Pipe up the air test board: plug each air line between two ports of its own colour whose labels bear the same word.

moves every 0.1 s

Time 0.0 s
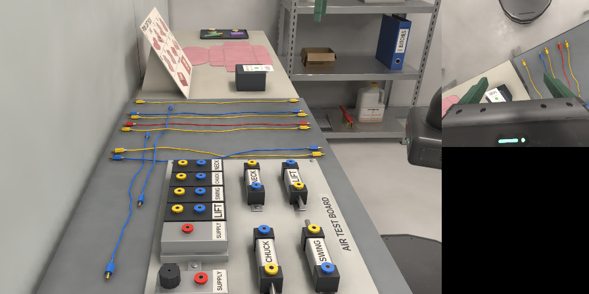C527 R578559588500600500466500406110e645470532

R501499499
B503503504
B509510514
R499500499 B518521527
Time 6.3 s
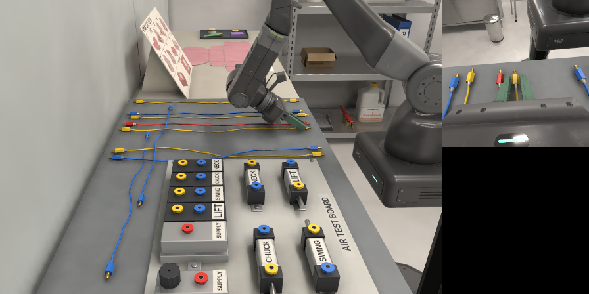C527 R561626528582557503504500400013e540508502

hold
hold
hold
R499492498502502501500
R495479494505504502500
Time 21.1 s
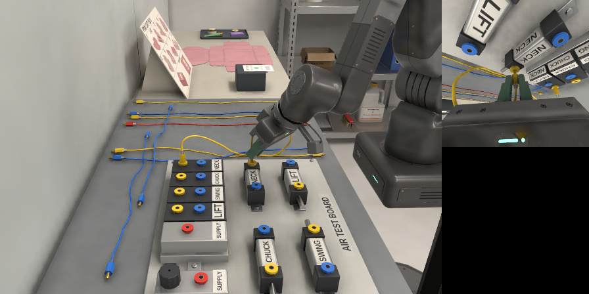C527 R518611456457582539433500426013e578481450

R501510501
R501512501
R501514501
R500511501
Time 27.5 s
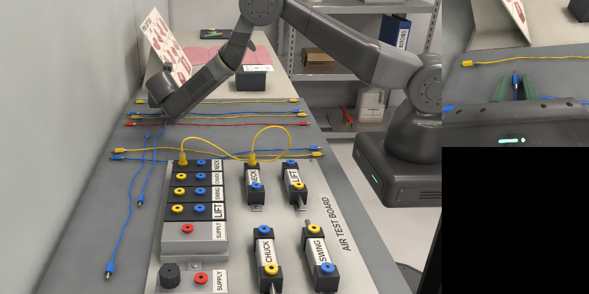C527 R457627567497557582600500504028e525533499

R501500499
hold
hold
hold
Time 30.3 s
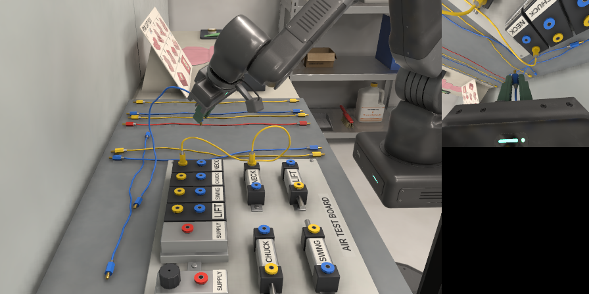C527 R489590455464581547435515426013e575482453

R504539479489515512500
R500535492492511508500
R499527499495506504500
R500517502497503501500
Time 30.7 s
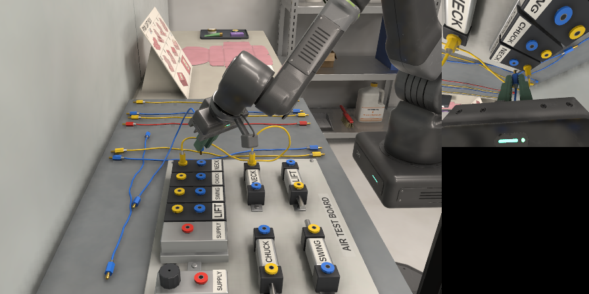C527 R489604451463582544424501435013e568487447

R500507502
R500502501
hold
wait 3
R501498502
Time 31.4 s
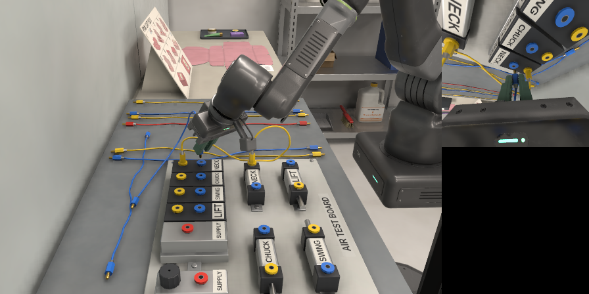C527 R489605451463582544424500435013e567488447

hold
hold
hold
R502503501499500500500
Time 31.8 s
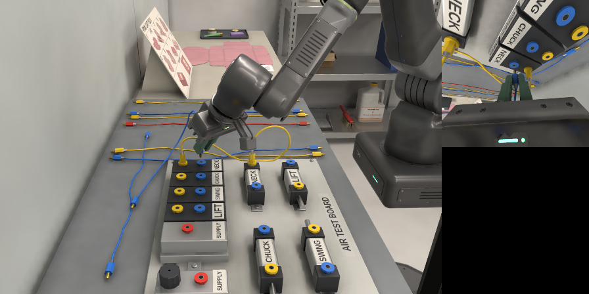C527 R489605452463582543424500435013e567488447

R503506500497500499500
R502508500
R502508500
R501509501
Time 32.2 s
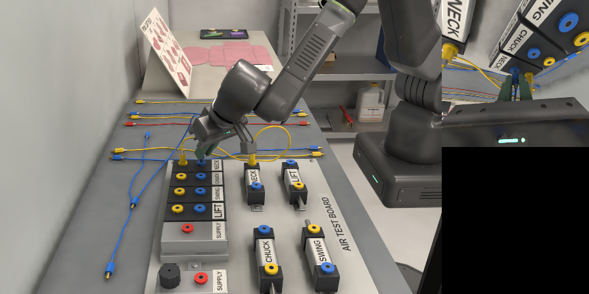C527 R490609451464583542424499435013e566489447

R501510501
R501512501
R501513501
R501513501
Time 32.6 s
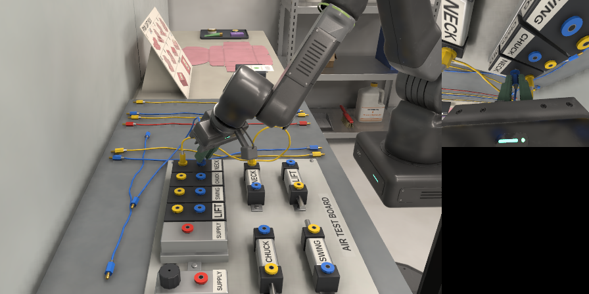C527 R490610451463582543424499435013e564491446

hold
hold
hold
R501510501
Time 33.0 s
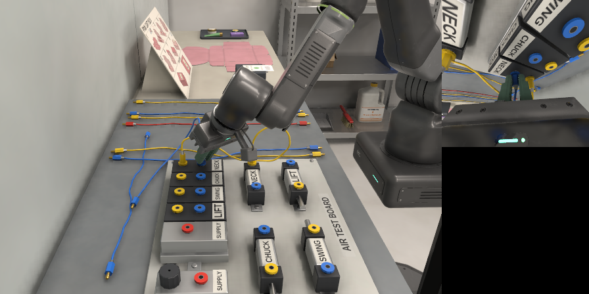C527 R490611452463583542424499435013e564491445

R501511501
hold
R501510501
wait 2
R501505501
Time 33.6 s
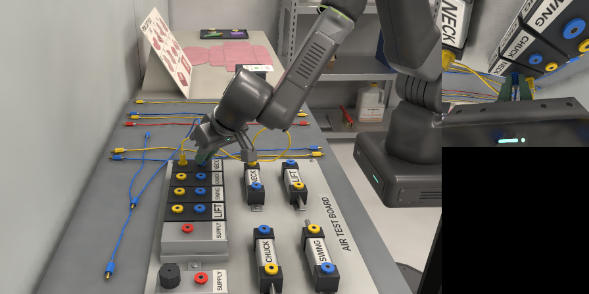C527 R490612452463582543424499435013e563491445

R501500501
R502499501
hold
hold
R502499500499500500515
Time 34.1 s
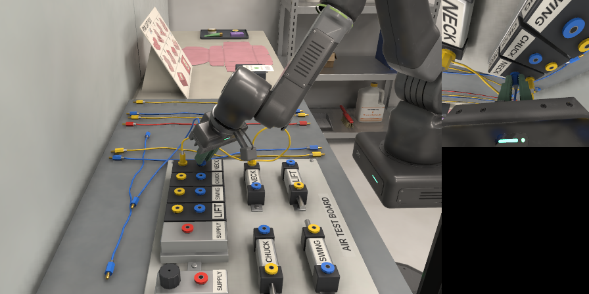C527 R490612452464583542424499435013e564491446

hold
hold
hold
hold
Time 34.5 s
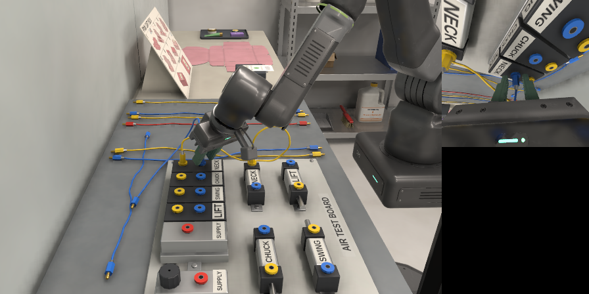C527 R490611451464584541424499435028e564491446

R500499501
R503493498
R508482492499501500500
R508467486494505499500
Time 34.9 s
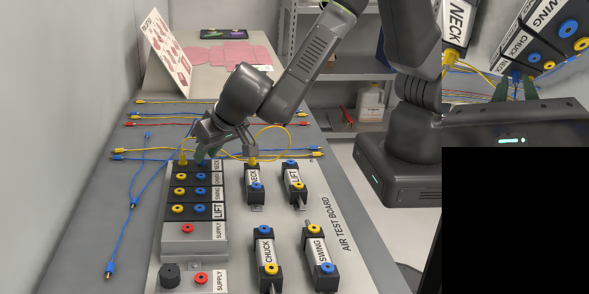C527 R491608450464584541423498436028e567489446

R503455480485510496500
R492451480478513493500
R477455484472514491500
R465468488469514490500
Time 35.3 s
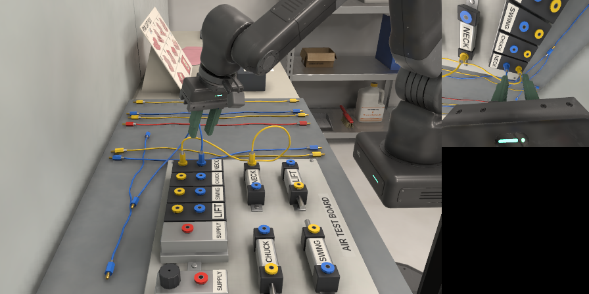C527 R488589442478596519413489452028e574482453

R459484490468513490500
R458503491468511489497
R460518492468510489500
R463531493467509489500
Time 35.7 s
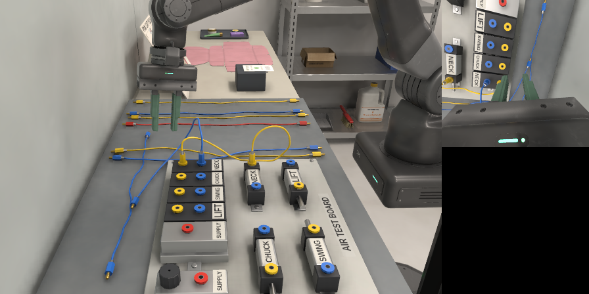C527 R470588437493597475404487474028e557491460

R468539494467509489500
R473543495468508490500
R480542494470508491500
R486538494474507492500
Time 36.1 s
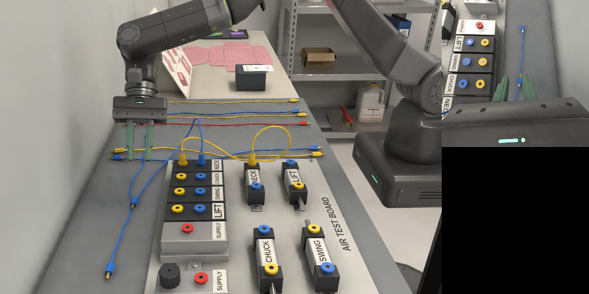C527 R457605435501576435401493491025e536510470

R492533494479506493500
R496527495485504495500
R500520496491503498500
R501512498496502499500
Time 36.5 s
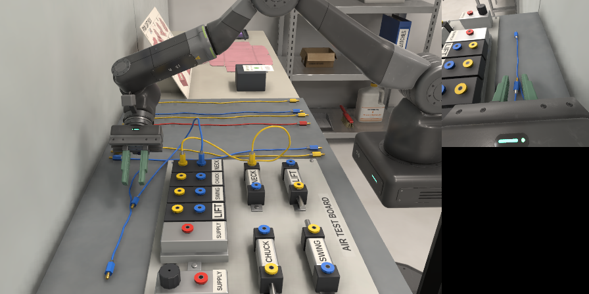C527 R454617432501558419400499498025e527524475

hold
R501501500
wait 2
R501499500
hold
R501499499
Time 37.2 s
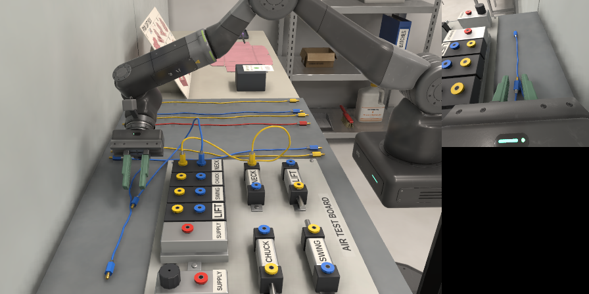C527 R454618432501557418400500499025e527525475

hold
hold
hold
R501507500500501500500
R501515500500503500500
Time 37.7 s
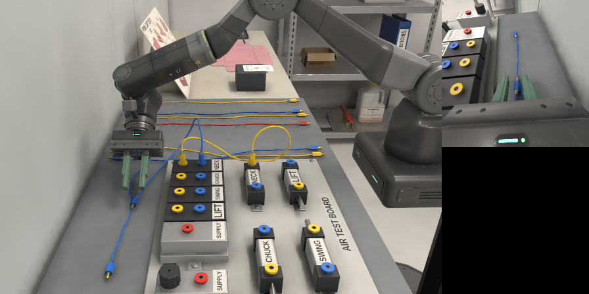C527 R454619432501557418400500499025e526525475

R501517500
R501513500
R501507500
R501503500500500500476
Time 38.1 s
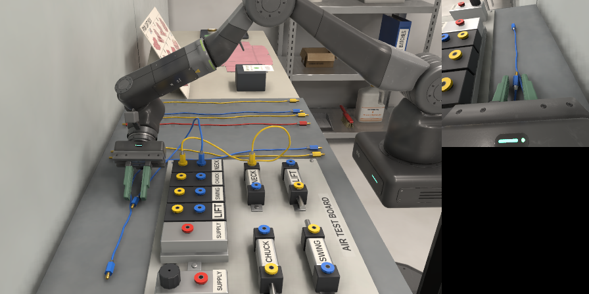C527 R454625432499557418400500501025e525528475

hold
hold
hold
hold
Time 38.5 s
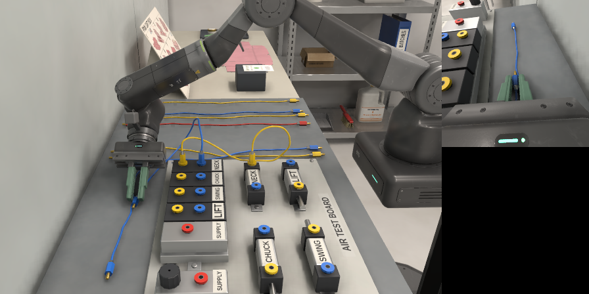C527 R454626432499557418400500501013e525529475

hold
hold
R501494500
R501488500
R501480501
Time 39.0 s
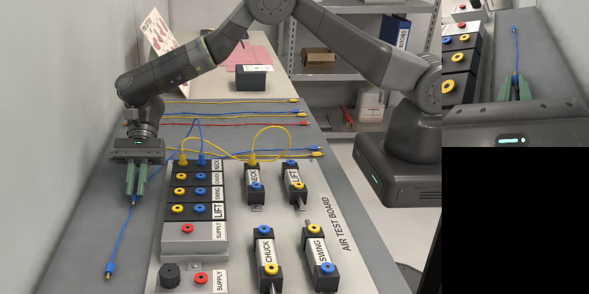C527 R454623432499557418400500501013e526527475

R501476500
R501479500
R501485500
R501491500
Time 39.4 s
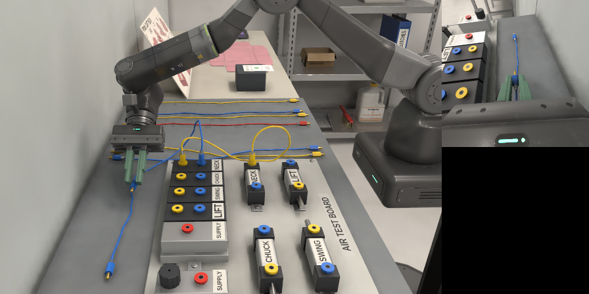C527 R454615432499557418400500501013e528522475

hold
hold
hold
R505493500507498502500
R511486500516496504500
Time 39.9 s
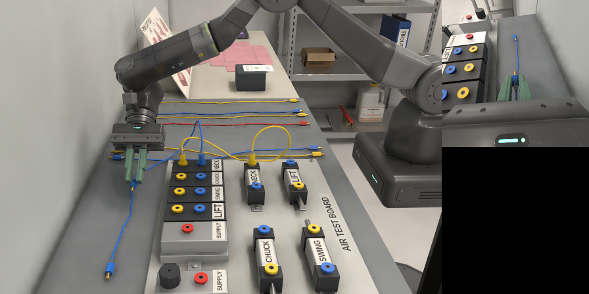C527 R455614432500560420400499500013e530520474

R521481498524493506500
R529481498530490507500
R537480498533488508500
R542480498534488509500
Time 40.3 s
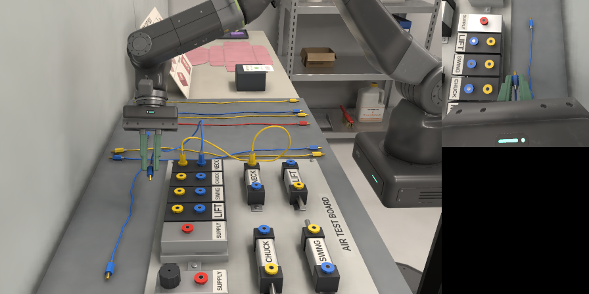C527 R466606431501587450401492485013e544502463

R546481498533487511500
R550482498532485512500
R554484498531484513500
R556485498529483514500
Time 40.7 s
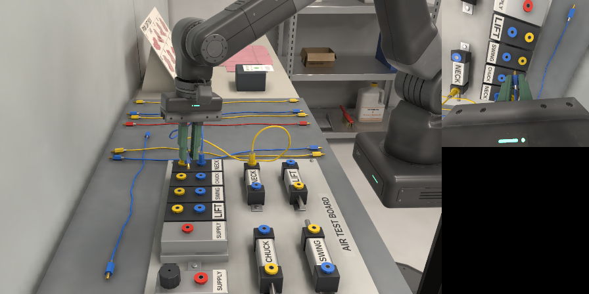C527 R487599430489599494409488460013e567486452

R558487499528481515500
R558491499527480515500
R554500500524479513500
R546510502520480511500
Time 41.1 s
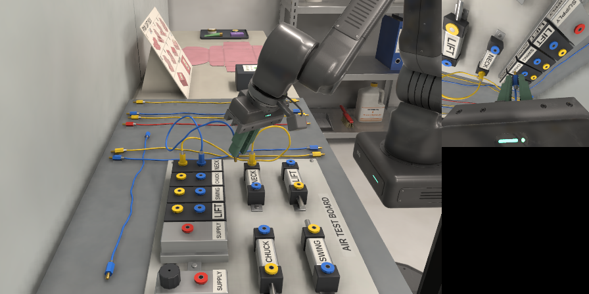C527 R511595430465590525428491431013e587478448

R532520504515484508500
R517526503511488505500
R505524503506493501500
R500518503
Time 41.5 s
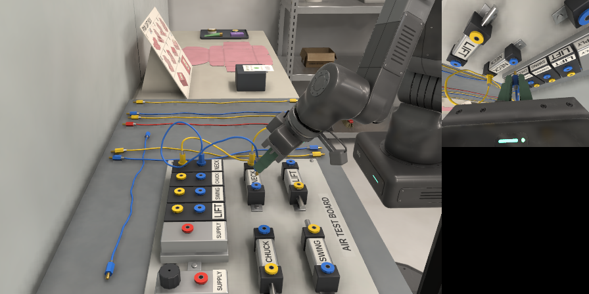C527 R520605431452582533443499418013e587480441

R500509503
R500502502500500500500
hold
hold
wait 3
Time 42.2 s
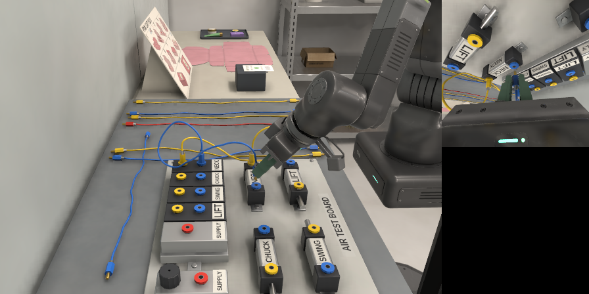C527 R520607431453582533443500418013e585482440

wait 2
R501504502
R502508502501500500500
R502509501
R501509500
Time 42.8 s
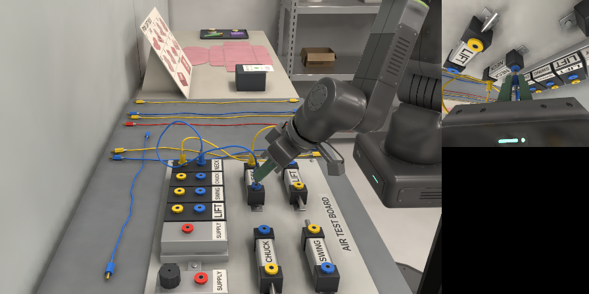C527 R520610431453582534443501418013e583483438

R501509500
R501510501
R501513501
R501515501
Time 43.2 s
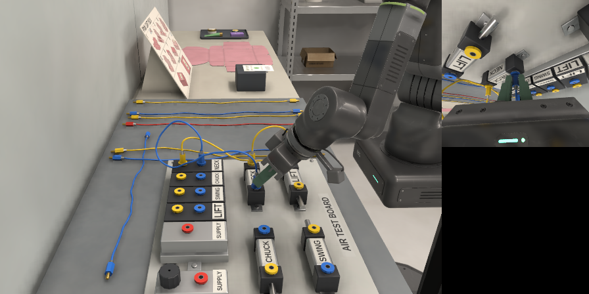C527 R520614431452581534443500418013e581485436

R501512501
hold
hold
hold
R501504501
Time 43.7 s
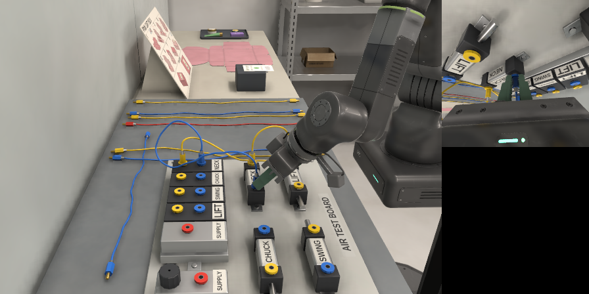C527 R520615431451580534443500418012e580486435

R501500501
hold
hold
R501500501499500500515
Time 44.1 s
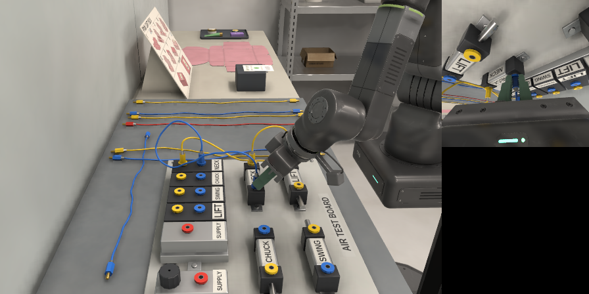C527 R520615431452581533443500418012e581486436

hold
hold
R501500501500500499500
R501497501
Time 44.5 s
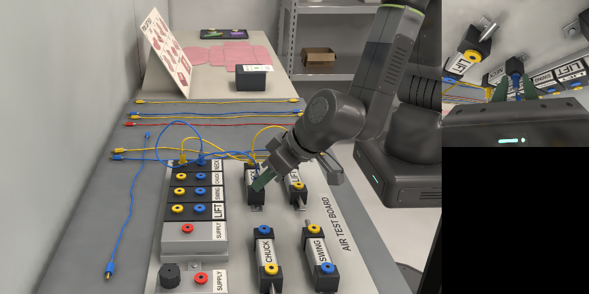C527 R521615431453582533443500418027e581486436

R507488497500499500500
R514476493499498500500
R522463498499497494500
R527456507500496487500
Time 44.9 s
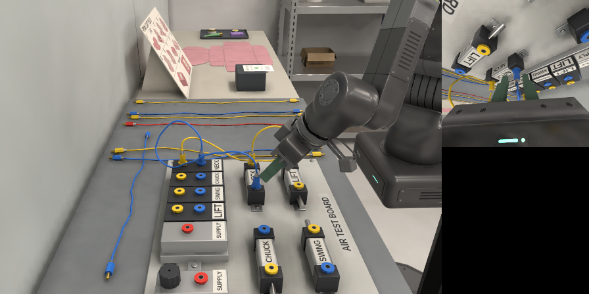C527 R526605429455583531445502416027e590479441

R528456524500496480500
R526462538500496474500
R525471549499495470500
R526480555497494468500
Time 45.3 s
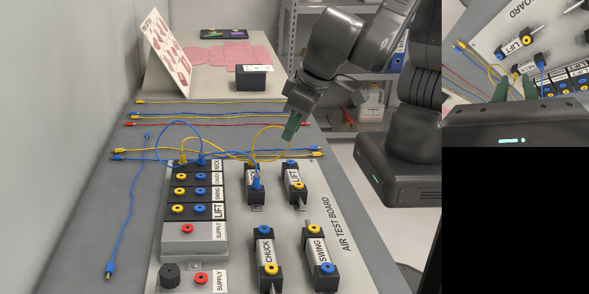C527 R537589444484595528455518413027e603470461

R526492558495493467500
R526503559493493466500
R525515558492493466500
R524524556490493467500
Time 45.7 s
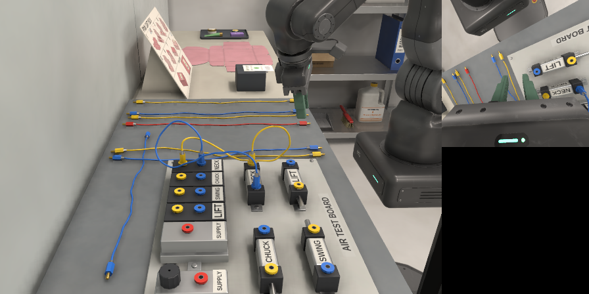C527 R548590468528594519476526406027e597471468

R523531552488493467500
R522536548487493468500
R521538542487494471500
R519538535488495475500
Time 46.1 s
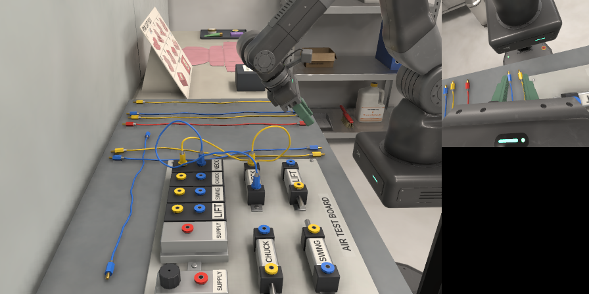C527 R557604488566575507496513401027e567482473

R515534525490496480500
R512529516492497486500
R509522509495498492500
R506515504498499496500
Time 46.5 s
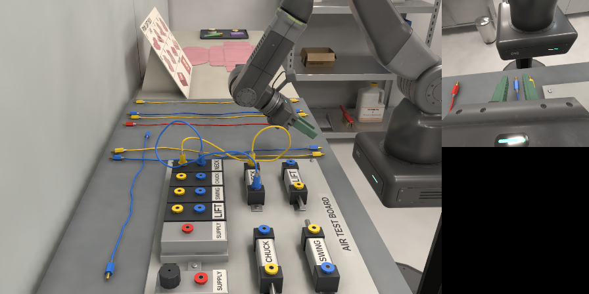C527 R562617496581558502502501400027e547498479

R503507501
R502502500
hold
hold
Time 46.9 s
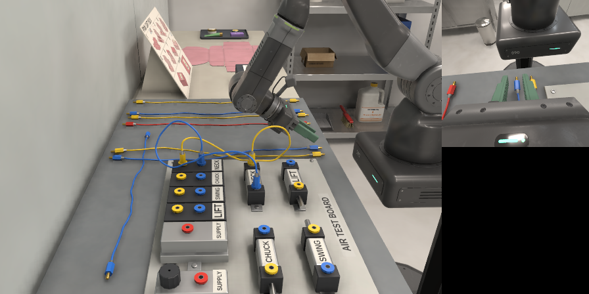C527 R563619496582557502502501400027e545499479

hold
hold
hold
R500500499
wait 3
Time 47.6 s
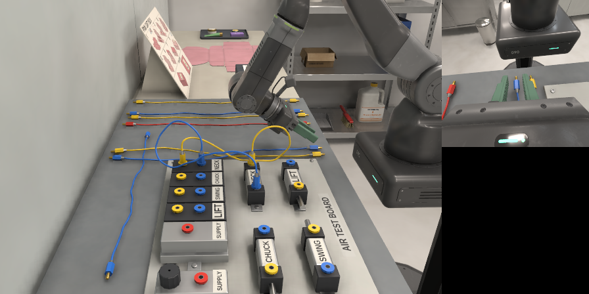C527 R562619496582557502502501400027e545500479

R502508500499500500500
R502516500
R502517500
R502513499
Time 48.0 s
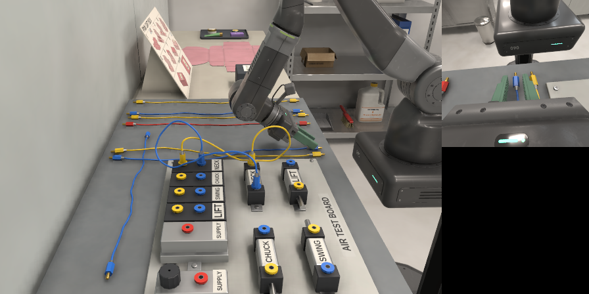C527 R563625496582557502502500400027e541503479

R501508499
R500504500500500501473
hold
hold
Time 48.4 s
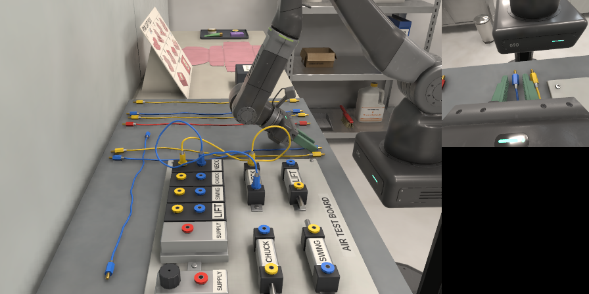C527 R563627496582558502502500400027e540505479

R501500500
hold
hold
R501498499
R498487497503502501500
